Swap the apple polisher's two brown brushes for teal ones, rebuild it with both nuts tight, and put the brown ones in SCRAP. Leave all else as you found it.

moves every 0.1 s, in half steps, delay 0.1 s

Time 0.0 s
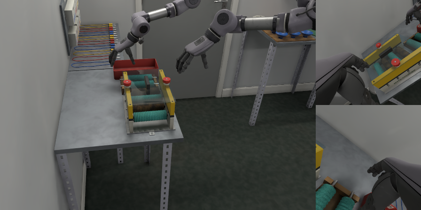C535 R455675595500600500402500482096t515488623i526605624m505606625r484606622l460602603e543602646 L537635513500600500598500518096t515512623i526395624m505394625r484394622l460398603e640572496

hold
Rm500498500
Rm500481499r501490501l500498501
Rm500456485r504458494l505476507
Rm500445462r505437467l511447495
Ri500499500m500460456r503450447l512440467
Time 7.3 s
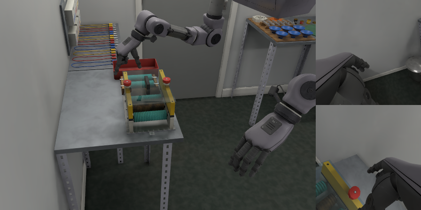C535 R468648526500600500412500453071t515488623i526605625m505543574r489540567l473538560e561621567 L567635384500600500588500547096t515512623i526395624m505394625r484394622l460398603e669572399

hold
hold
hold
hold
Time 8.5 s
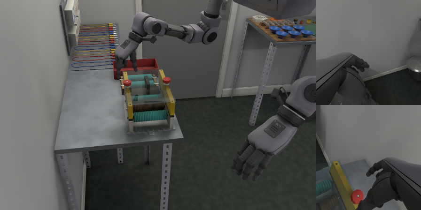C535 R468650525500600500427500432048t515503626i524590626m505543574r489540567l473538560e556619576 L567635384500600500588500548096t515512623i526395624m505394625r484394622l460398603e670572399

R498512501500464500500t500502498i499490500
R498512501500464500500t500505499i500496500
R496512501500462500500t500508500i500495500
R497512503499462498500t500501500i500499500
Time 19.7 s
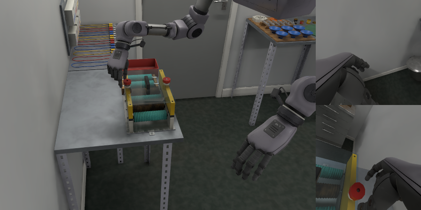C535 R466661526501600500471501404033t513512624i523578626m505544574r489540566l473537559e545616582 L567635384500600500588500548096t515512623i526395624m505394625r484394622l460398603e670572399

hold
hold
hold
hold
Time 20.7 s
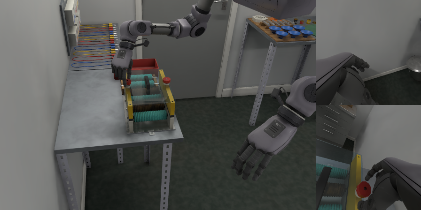C535 R467661526501600500471500404031t515514624i523578626m505544574r489540566l473537559e545616583 L567635384500600500588500548096t515512623i526395624m505394625r484394622l460398603e670572399

R466504466
R464500451
R479500452
R504500453t501507500
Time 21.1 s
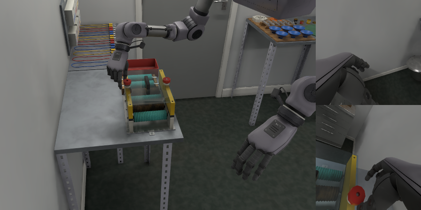C535 R461661520501600500471501404035t513510624i523578626m505544574r489540566l473537559e540617571 L567635384500600500588500548096t515512623i526395624m505394625r484394622l460398603e670572399

R527502460t503506500
R547502481t504504500
R551504505t504499500
R538502527t502497500
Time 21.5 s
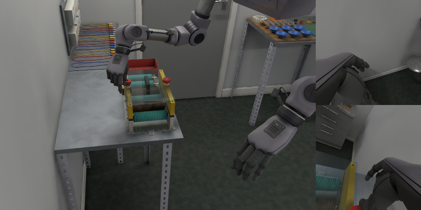C535 R466661513501600500471500404025t516520624i523578626m505544574r489540566l473537559e546620567 L567635383500600500588500548096t515512623i526395624m505394625r484394622l460398603e670572399

R520502544t501494500
R495500559t499493500
R476498564t497493500
R474496544t495496500
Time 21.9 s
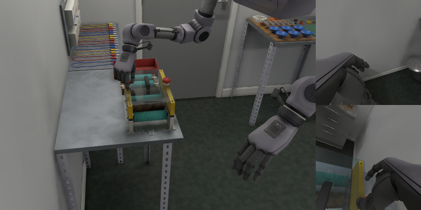C535 R469661522501600500471501404031t519514624i523578626m505544574r489540566l473537559e546617580 L567635384500600500588500548096t515512623i526395624m505394625r484394622l460398603e670572399

Rt497499500
Rt499501500
hold
Rt500502500i500498500
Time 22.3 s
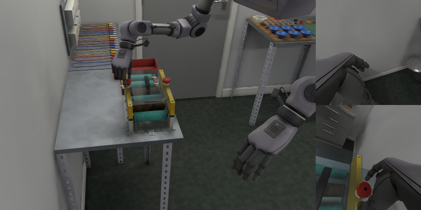C535 R467661526501600500471500404032t515513624i523578626m505544574r489540566l473537559e545616582 L567635384500600500588500548096t515512623i526395624m505394625r484394622l460398603e670572399

Rt500505500i500495500
hold
Rt500504500i500495500
Rt500504500i500495500
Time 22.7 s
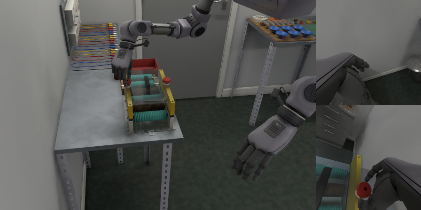C535 R467661526501600500471500404026t515518624i523573626m505544574r489540566l473537559e545616582 L567635384500600500588500548096t515512623i526395624m505394625r484394622l460398603e670572399

Ri500495500
Rt500503500i500495500
Rt500504500i500495500
Ri500501500
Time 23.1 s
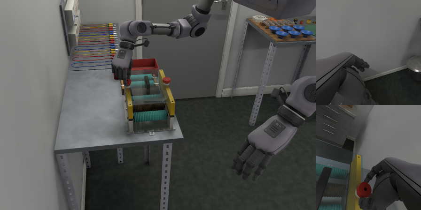C535 R467661526501600500471500404020t515521624i522568626m505544574r489540566l473537559e545616582 L567635384500600500588500548096t515512623i526395624m505394625r484394622l460398603e670572399

Ri500496499
Rt501507498i499490497m500500498r500500498l500500498
Rt502512497i499484495m500500497r500500497
Rt502513497i499486496m500500497r500500497l500500497
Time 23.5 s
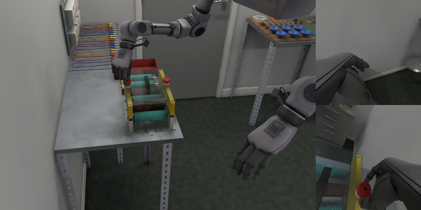C535 R467661526501600500471500404018t515522624i522567625m505544573r489540565l473538558e545616582 L567635384500600500588500548096t515512623i526395624m505394625r484394622l460398603e670572399

Rt502513498i499486496m500500497r500500497
Rm500500497r500500497l500500498
Rm500500497r500500497l500500498
Rm500500497r500500497l500500498
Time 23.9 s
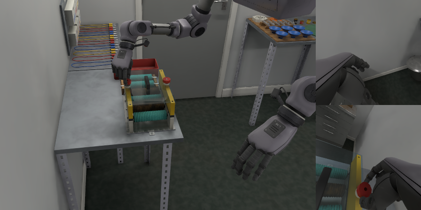C535 R467661526501600500471500404017t514523624i522566625m505544569r489540561l473537556e545616582 L567635384500600500588500548096t515512623i526395624m505394625r484394622l460398603e670572399

hold
R500500500500494500500t502513497m500500497r500501497l500501498
R500500500500466500500
R499500498500436500500
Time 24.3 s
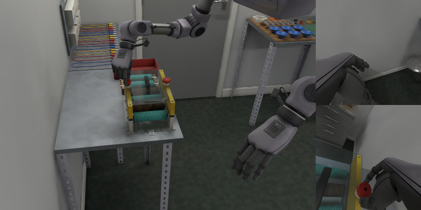C535 R467661526501600500475500403017t514523624i522566625m505544565r488541557l473538553e543615582 L567635384500600500588500548096t515512623i526395624m505394625r484394622l460398603e670572399

R499500498500420500500m500501498r500501499l500501498
R499498498498420501500
R499488498498448501500
R499476498t503512498r500501499l500501499
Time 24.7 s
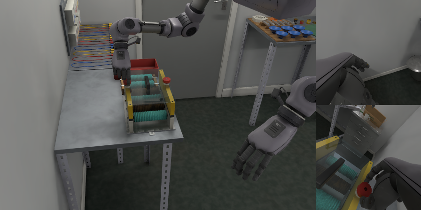C535 R467661525500600500526500404017t514523624i522567625m505545563r488542556l472539551e532613577 L567635383500600500588500548096t515512623i526395624m505394625r484394622l460398603e670572399

R505470495502500499500
R511474487501510498500
R523490469499520498500
R535506453500530500500
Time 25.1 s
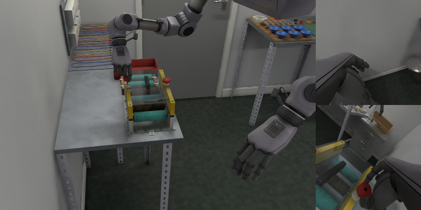C535 R468655524500600500526500403018t514522624i522566625m505545563r488543555l472540550e534614577 L567635384500600500588500548096t515512623i526395624m505394625r484394622l460398603e670572399

R541514446500534500500
R541516446500534500500
R537520451500532500500
R534528456500530500500
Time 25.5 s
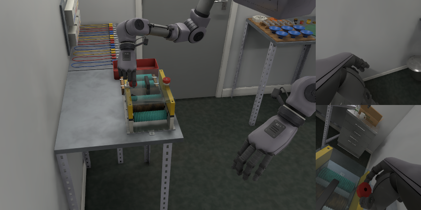C535 R476658513500600500502500400018t514522624i522566625m505545563r488543555l472540550e548620567 L567635384500600500588500548096t515512623i526395624m505394625r484394622l460398603e670572399

R522530474500518500500t503514497
R510528489501508502500
R501518498
hold
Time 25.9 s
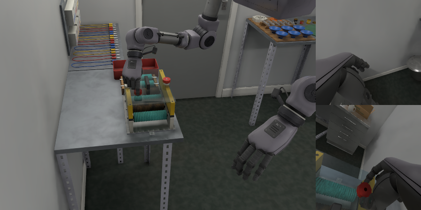C535 R480664508500600500491500400018t514522624i522566625m505545563r488543555l472540550e554621562 L567635384500600500588500548096t515512623i526395624m505394625r484394622l460398603e670572399

hold
Rt502510498i499490497
Rt501504499i500497499
Rt500499500i500501500
hold
Rt500499500
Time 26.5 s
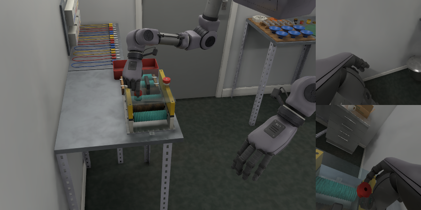C535 R480664508500600500491500400020t514521624i522568625m505545563r488543555l472540550e554622561 L567635384500600500588500548096t515512623i526395624m505394625r484394622l460398603e670572399

Rt500499500i500501500
Rt500497500i500503500
Rt501493500i501508500m500499503r500499503l500499503
Ri501509500m500499507r500499505l500499504
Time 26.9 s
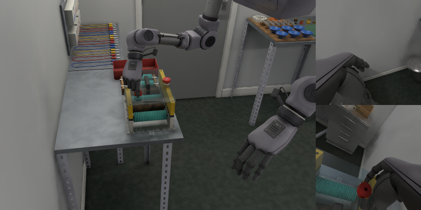C535 R480664508500600500491500400025t514518624i523571625m505544564r488542556l472540551e554622561 L567635384500600500588500548096t515512623i526395624m505394625r484394622l460398603e670572399

Rt501497500m500498507r500500506l500499505
Rm500500506r500499506l500499505
Rm500500505r500499505l500499504
Rr500498504l500499503
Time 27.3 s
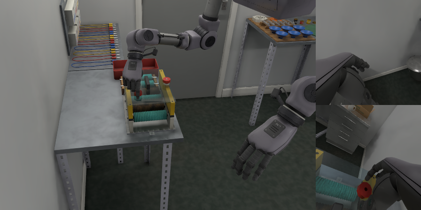C535 R480664508500600500491500400031t515515624i523578625m505543572r489541564l473538557e554621561 L567635384500600500588500548096t515512623i526395624m505394625r484394622l460398603e670572399

Rr500499502
R500498500l500500501
R500482500l500500501
R505466503
R522458519500504500500
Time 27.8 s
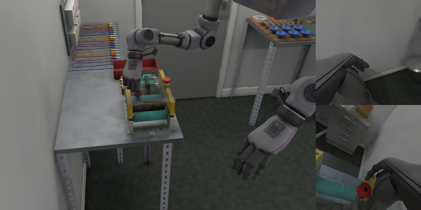C535 R480662508500600500491500400031t515515624i523578625m505543574r489540566l473538559e554621562 L567635384500600500588500548096t515512623i526395624m505394625r484394622l460398603e670572399

R546462540499510498500
R570476560499514498500
R580492568500514500500
R587500572500516500500
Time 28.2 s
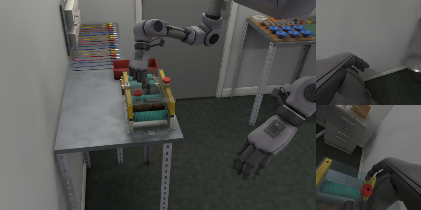C535 R491655517500600500484500401031t515515624i523578625m505543574r489540566l473538560e566619577 L567635384500600500588500548096t515512623i526395624m505394625r484394622l460398603e670571399

R588502574500516500500
R578512566499514498500
R565522557499512498500
R540532535500508500500
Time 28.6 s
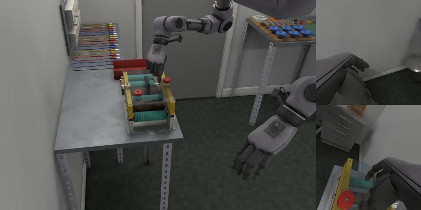C535 R507657531500600500474500404031t515515624i523578625m505543574r489540566l473538560e582609598 L567635384500600500588500547096t515512623i526395624m505394625r484394622l460398603e670571399

R518534514
R504524501
hold
hold
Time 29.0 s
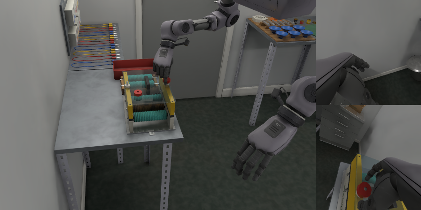C535 R511662534500600500471500404031t515515624i523578625m505543574r489540566l473538560e585607598 L567635383500600500588500548096t515512623i526395624m505394625r484394622l460398603e670572399

hold
Rt500502500i500499500
Rt500505500i500495500
hold
Rt500504500i500496500
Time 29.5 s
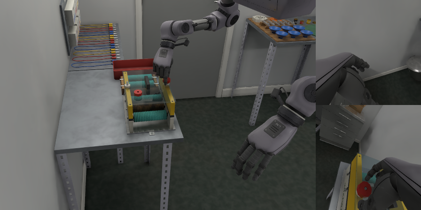C535 R511662534500600500471500404026t515517624i523575625m505543574r489540566l473538560e585607598 L567635384500600500588500548096t515512623i526395624m505394625r484394622l460398603e670572399

Rt500504500i500496500
Ri500496500
Rt500504500i500496500
Rt500504500i500496500
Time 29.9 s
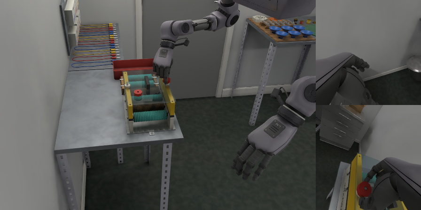C535 R511662534500600500471500404020t515522624i523570625m505543574r489540566l473538560e585608598 L567635384500600500588500548096t515512623i526395624m505394625r484394622l460398603e670572399

Rt500504500i500496500
Rt500505499i499495499
Rt502518495i499482494m500500498r500501498l500500498
Rt503530490i498471488m500500497r500500497
Rt503533487i497468485m500500497r500500497l500500497
Rt504534487i497467485m500500497r500500497
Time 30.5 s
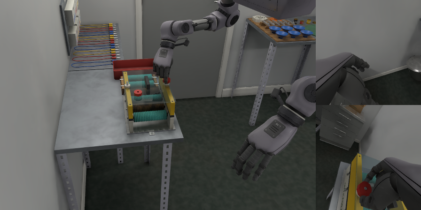C535 R511662534500600500471500404015t514525624i522567625m505543572r489540563l473538558e585608598 L567635384500600500588500548096t515512623i526395624m505394625r484394622l460398603e670572399

R498500501m500500497r500500497l500500498
Rt507533487m500500497r500500497l500500498
Rm500500497r500501497l500500498
hold
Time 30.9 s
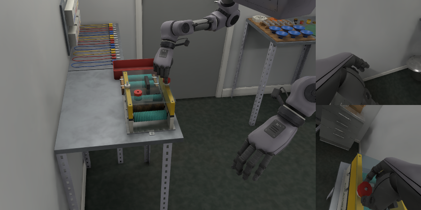C535 R511662534500600500471500404014t512526624i522567625m505543568r489540560l473538555e585607598 L567635384500600500588500548096t515512623i526395624m505394625r484394622l460398603e670572399

R498500501500496500500m500500497r500501498l500501498
R498500499500474500500
R498500499500450500500t508533487m500500497r500501498l500501498
R498500499500436500500
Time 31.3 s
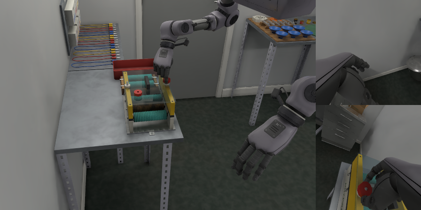C535 R511662534500600500482500402014t512526624i522566625m505543565r488541557l473539553e580607601 L567635384500600500588500548096t515512623i526395624m505394625r484394622l460398603e670572399

R498500499500432500500
R499500496500432500500m500502499r500501499l500501499
R499500498499436498500
R499500498499460498500
